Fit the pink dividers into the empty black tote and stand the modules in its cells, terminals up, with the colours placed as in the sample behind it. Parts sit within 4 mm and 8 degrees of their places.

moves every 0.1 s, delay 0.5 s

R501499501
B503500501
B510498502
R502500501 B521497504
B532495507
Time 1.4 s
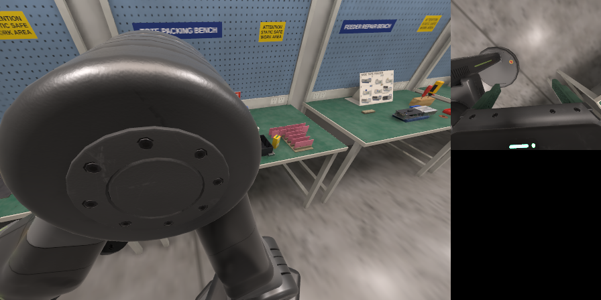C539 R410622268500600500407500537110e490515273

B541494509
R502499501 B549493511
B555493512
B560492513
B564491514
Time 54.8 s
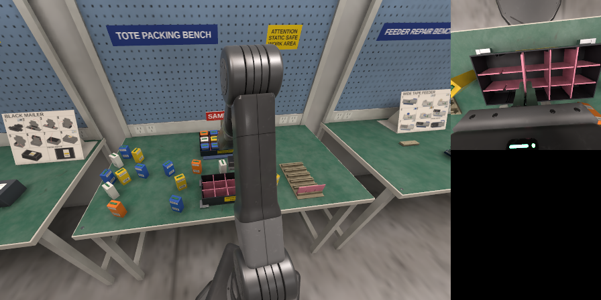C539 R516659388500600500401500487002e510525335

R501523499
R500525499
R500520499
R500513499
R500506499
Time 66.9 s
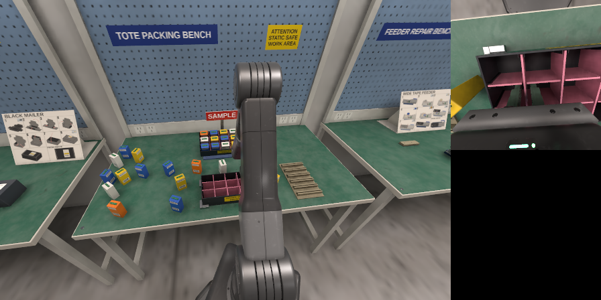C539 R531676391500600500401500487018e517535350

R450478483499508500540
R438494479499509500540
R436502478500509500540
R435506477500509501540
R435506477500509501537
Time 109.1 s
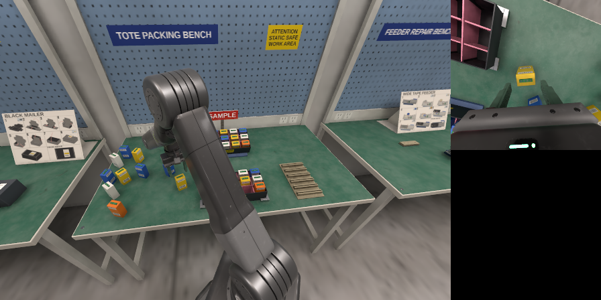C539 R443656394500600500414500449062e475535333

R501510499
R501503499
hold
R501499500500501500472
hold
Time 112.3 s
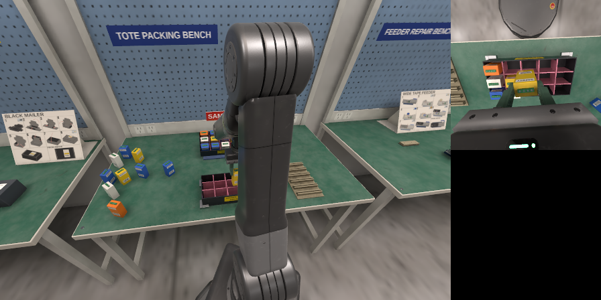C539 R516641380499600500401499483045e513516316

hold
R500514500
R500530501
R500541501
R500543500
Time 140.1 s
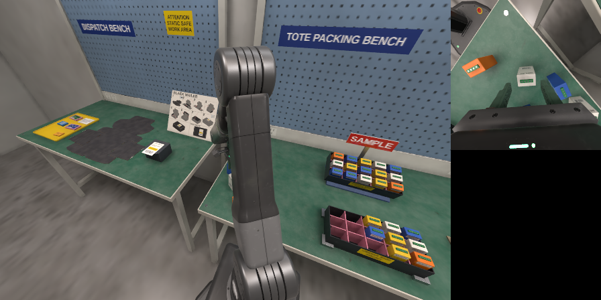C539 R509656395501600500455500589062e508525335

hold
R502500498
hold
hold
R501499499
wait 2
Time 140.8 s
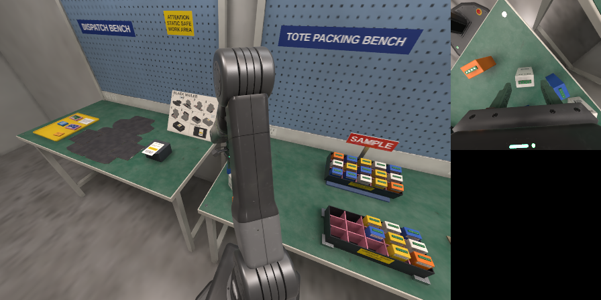C539 R509656395500600500455500589062e507526336

R501511499500501500500
R501522499
R501524499500501500500
R500519499
R500511499
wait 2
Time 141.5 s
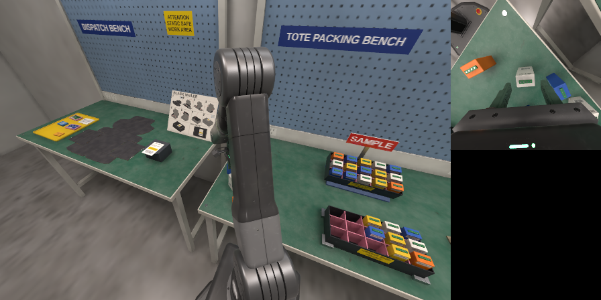C539 R509658395500600500456500590062e507527337

R501499499500500500472
hold
hold
hold
hold
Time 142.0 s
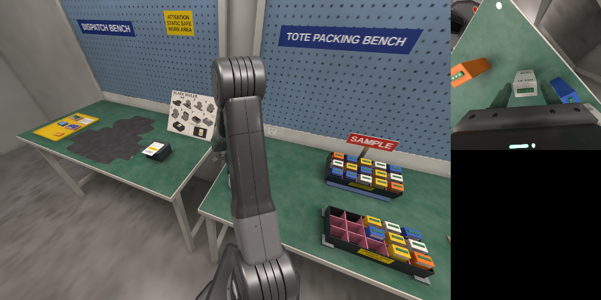C539 R509666395500600500456500590062e506531343

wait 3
R500482499
R502463498501499500500
R508448493501496500500
R518445488500492500500
R533456479499490500500
R546471471499490500500
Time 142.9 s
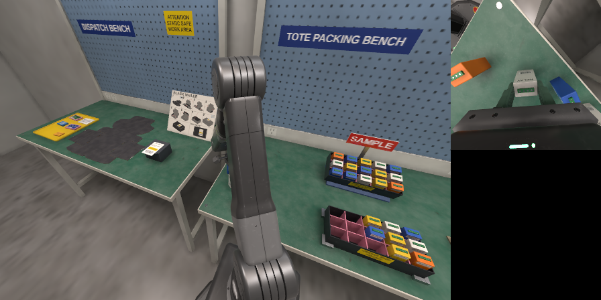C539 R509666395500600500456500590045e506531343

R553486466500491500500
R556495464500491500500
R557500463500491499500
R557501464500492499500
R556502464499492499500
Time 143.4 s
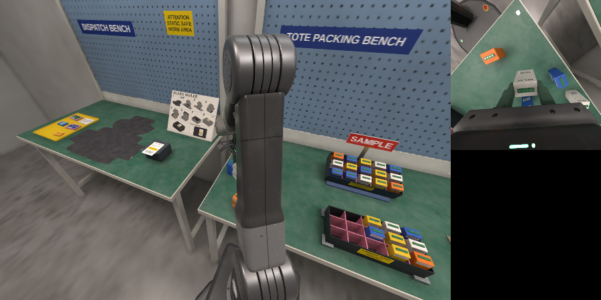C539 R517643390500600500447500585045e513519324

R556502464499492499500
R557501464500492499500
R557501463500492499500
R557501463499492499500
R556502464499492499500
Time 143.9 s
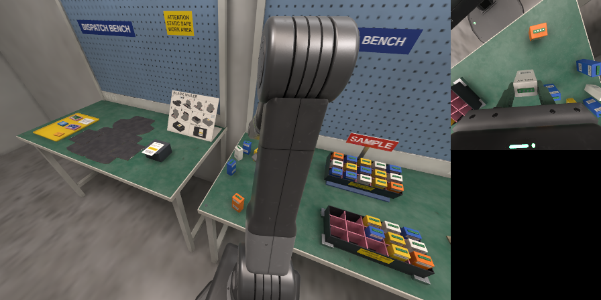C539 R546639372499600501434499575045e524514311

R556502464499492499500
R557501464499492499500
R557501464500492499500
R557502464500492499500
R556502464499492499500
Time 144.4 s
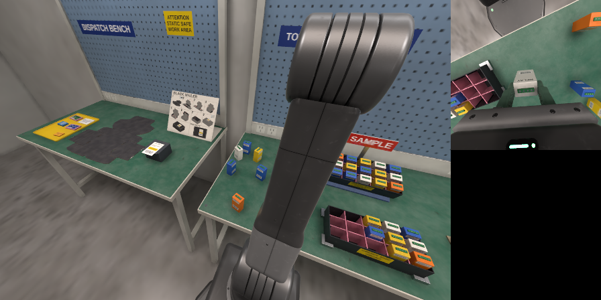C539 R577640352499600501423499564045e534514306

R556501464499492499500
R553501466499492499500
R548501469499493499500
R537501476500495499500
R524501484500496499500
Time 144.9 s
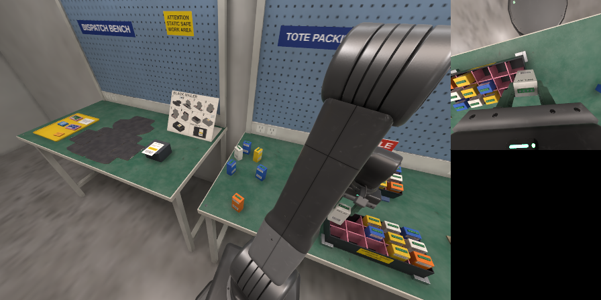C539 R607640333499600501415499552045e548516305

R511500492
hold
hold
hold
hold
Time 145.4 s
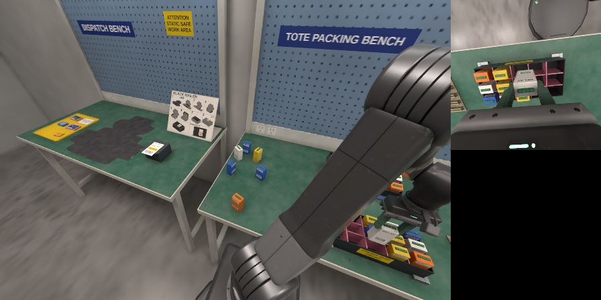C539 R633641317499600500409499541045e564522303

hold
hold
R498499501
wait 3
R499515500
R499531500
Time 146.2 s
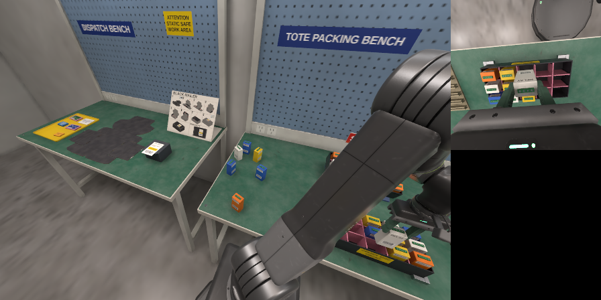C539 R636641315500600500408500539045e566522302

R499541500
R499542500500500500500
R499535500
R498525499
R498514499
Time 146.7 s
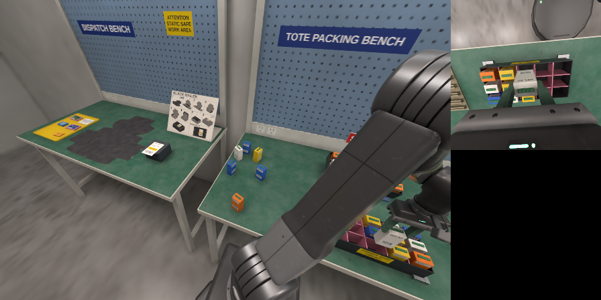C539 R636644315500600500408500539045e568523303

R498507500
R499502500
hold
hold
R499501500500500500510
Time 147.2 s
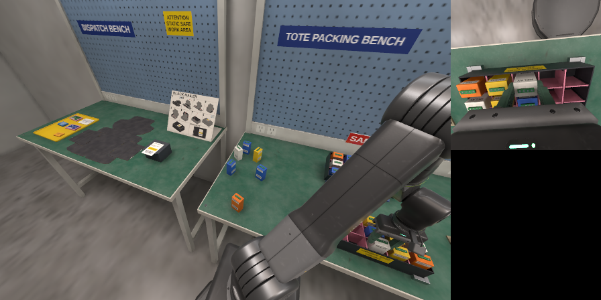C539 R635663315500600500408500539045e579531308

R499501500500500500504
hold
hold
hold
hold
hold
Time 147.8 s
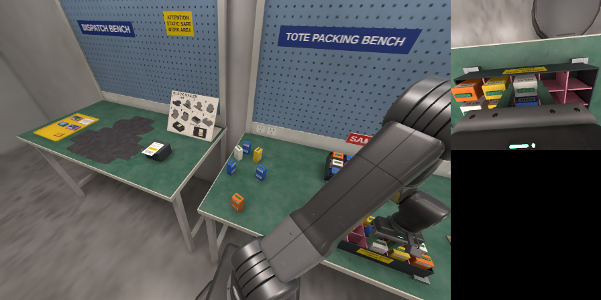C539 R636665315500600500408500539045e580532309

hold
R499481499
R497464502
R485459514500501500500
R472466528500503500513
R462481540500505500500
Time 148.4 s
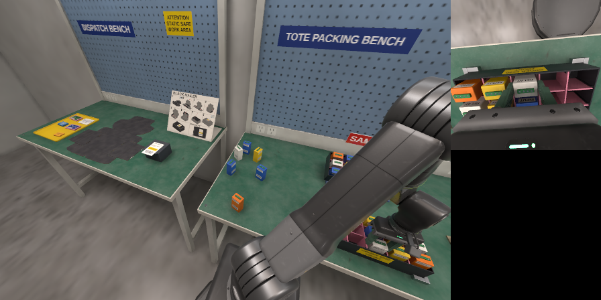C539 R635666315500600500408500539049e581533309

R456495546500505500500
R454502549500505500500
R454503549500506500500
R453504549500506501500
R453505549501505501500
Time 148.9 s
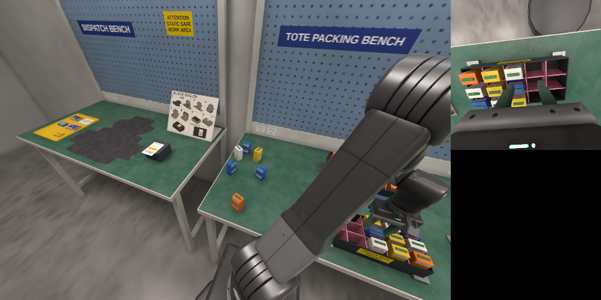C539 R628649324500600500409500542049e568524307

R453505549501505500500
R453504549501505500500
R453504549501505501500
R454504549501506501500
R454504549500506501500
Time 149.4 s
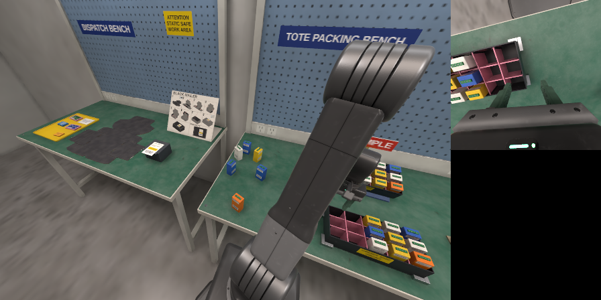C539 R603651350500600499414501551062e554522317

R454504549500505500500
R454504549501505500500
R454504549501505501500
R456504547501505501500
R460504542501505501500
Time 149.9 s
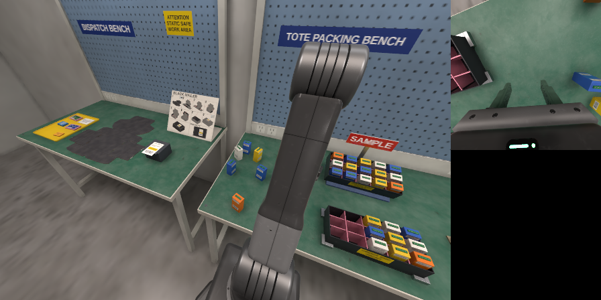C539 R579653376500600500420501559062e542523328

R469503532501504500500
R480502521501503500500
R491500510
R498499503
hold
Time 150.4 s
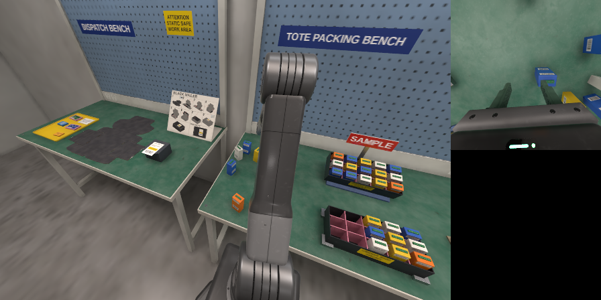C539 R554655402500600499425501567062e531529342

hold
R500500499
hold
R501500498
hold
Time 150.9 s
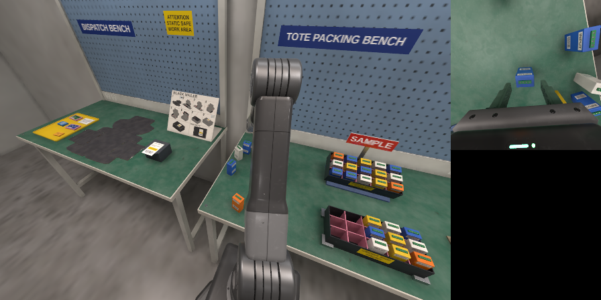C539 R547656410500600500428500569062e526532347

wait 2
R501511499500502500500
R502522500500504500500
R502524500
R501519499
R500510499
hold
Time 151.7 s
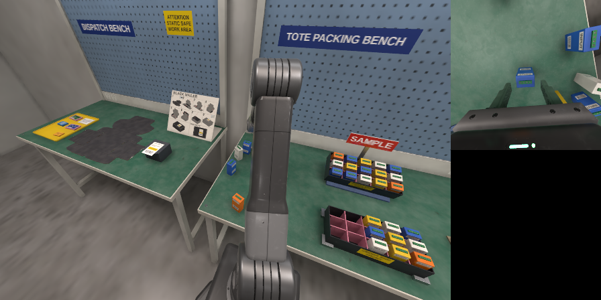C539 R547656410500600500428500569062e526532347

hold
R500499499500500500472
hold
hold
hold
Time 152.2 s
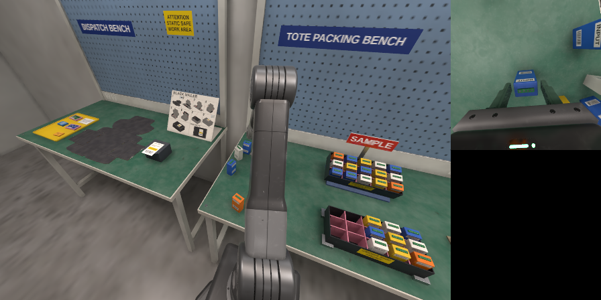C539 R548666410500600500430500572062e527537353

hold
hold
hold
hold
R500482499
R501463498
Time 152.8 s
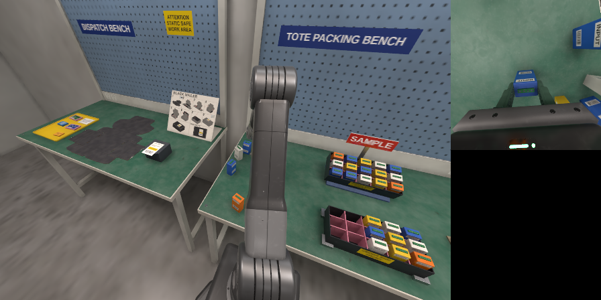C539 R548666410500600500430500572045e527537353

R507449492500497500500
R516445486500494500500
R531455475500493500500
R542472465500492500500
R549487460499493500500
R551496458499494500500
R551501457500494500500
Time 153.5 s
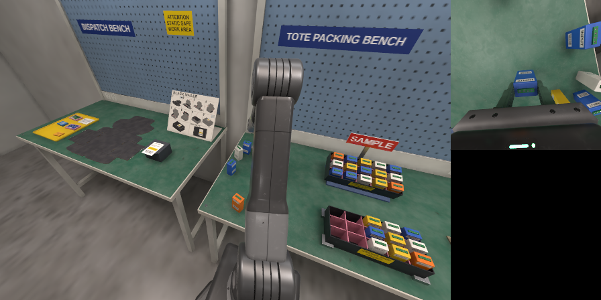C539 R549653409500600500429500571045e527531345

R551501457500493500500
R551501457499493499500
R552501457499494499500
R551502457500494499500
R551502457500494499500
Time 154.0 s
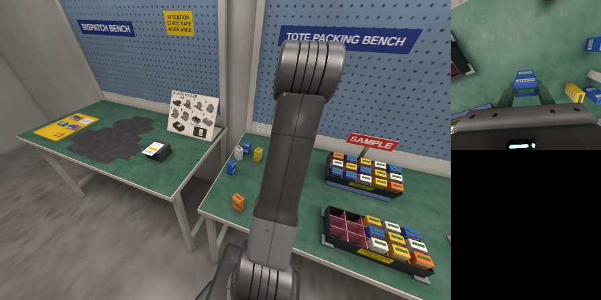C539 R571639391499600500420500561045e535522329

R551501457500494499500
R551501458500494499500
R549502460499494500500
R544502463499495500500
R533501472500496499500
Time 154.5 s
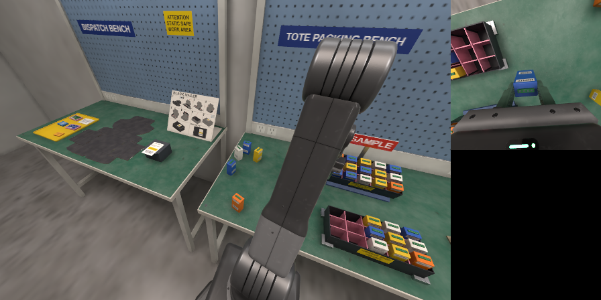C539 R599640369499600500414499551045e547521321

R521500481
R510499491499499499500
R503500497
hold
hold
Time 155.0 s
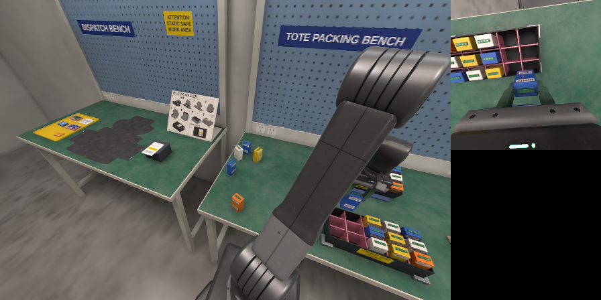C539 R625641347499600500409499541045e561524315

hold
hold
R498499500
R497498500
hold
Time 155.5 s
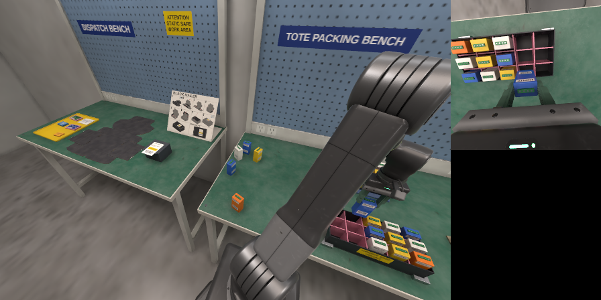C539 R631641342500600500408500539045e564525314

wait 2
R499515500
R499531500
R499541500
R499542500
R498535499
R498525499
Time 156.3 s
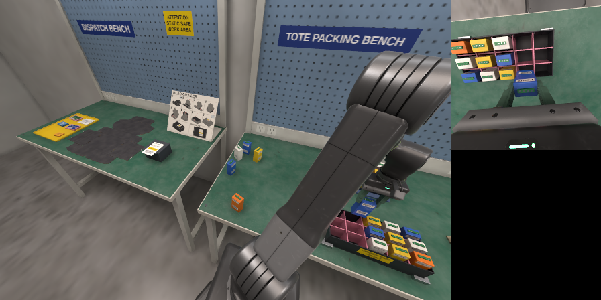C539 R631642343500600500408500539045e564525314

R499514499
R499507500
hold
R498500499
R499500499
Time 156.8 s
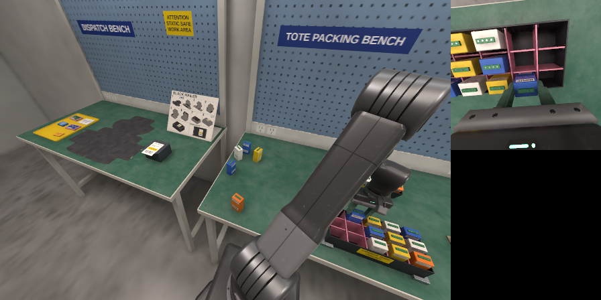C539 R630662343500600500408500539045e573533321

hold
R499500499500500500510
R499500499500500500504
hold
hold
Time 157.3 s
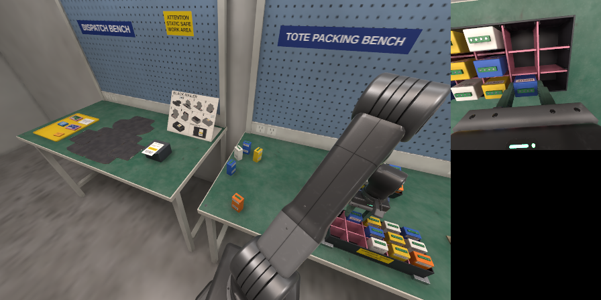C539 R631665343500600500408500539045e576535323

hold
hold
hold
hold
R498483500
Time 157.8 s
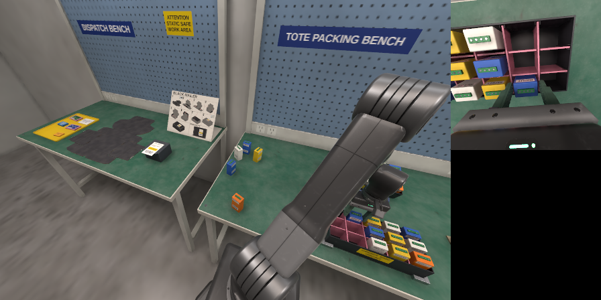C539 R631666343499600500408499539055e576535322

R497467502
R489460512500497499500
R479464525500493500513
R469478538500487500500
R464493545500484500500
R461501548500483500500
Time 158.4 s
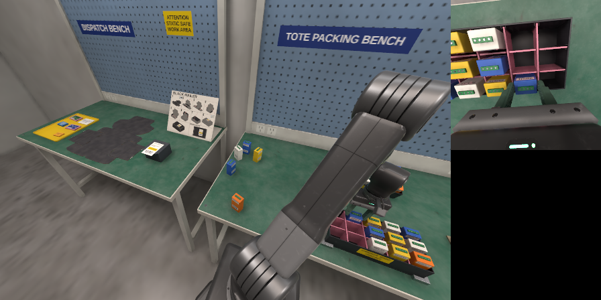C539 R630661343499600500408500539049e574534321

R460503548500483500500
R460503548501484500500
R460503549501484501500
R460503549500484501500
R460504548500484500500
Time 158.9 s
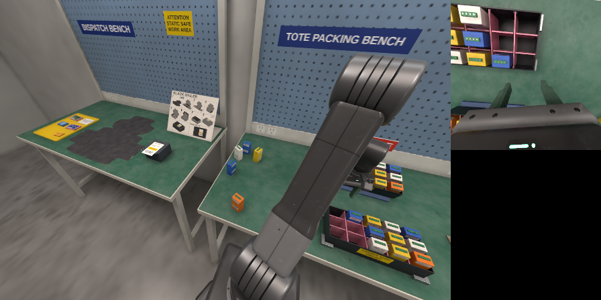C539 R617649360500600500402500520062e561527323

R461503548501484500500
R461503548501484500500
R461503548501484501500
R461503548501484501500
R462503548501484500500
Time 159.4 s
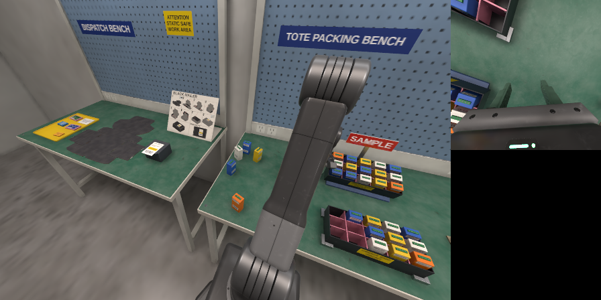C539 R595651387500600499401500489062e551529335

R461503548500484500500
R461503548500484500500
R462503548501484500500
R464503545501485501500
R467503540501486501500
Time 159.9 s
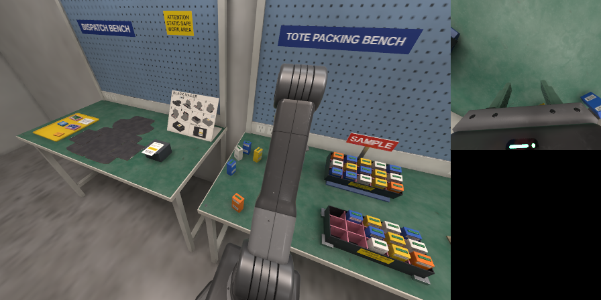C539 R574653413500600500409500460062e541536348

R476502529501490500500
R484500519501494500500
R493499509500497500500
hold
hold
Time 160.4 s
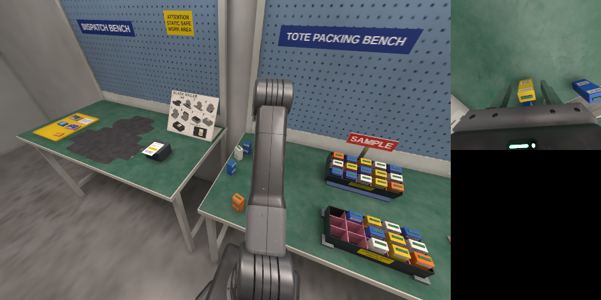C539 R554655439500600500424500435062e531547362

hold
hold
hold
R502499498
hold
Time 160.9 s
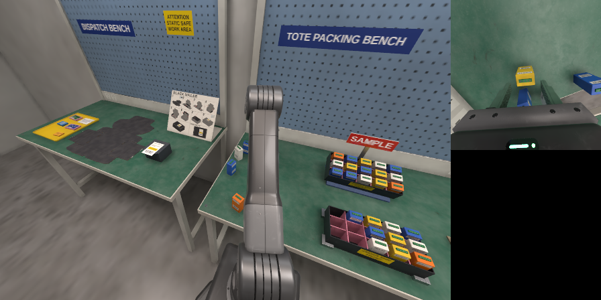C539 R548656447500600499430500428062e526554368

hold
hold
R500511499501499500500
R500522499501498501500
R500524499
R500519499500500500500
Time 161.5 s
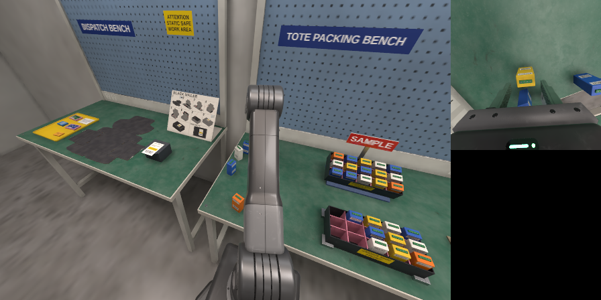C539 R549656446500600500430500429062e527553367

R500510499
R500503499
hold
R500499499500500500472
R500499499
hold
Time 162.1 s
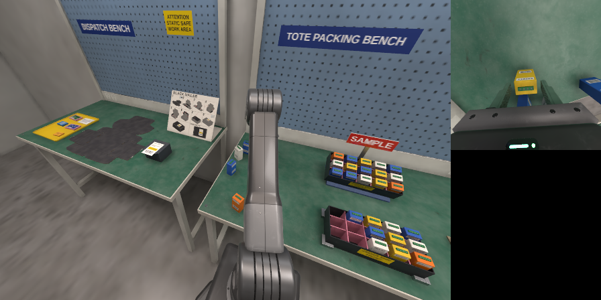C539 R549665446500600500431500427062e527557370

hold
hold
hold
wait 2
R500481499
R501462497500501500500
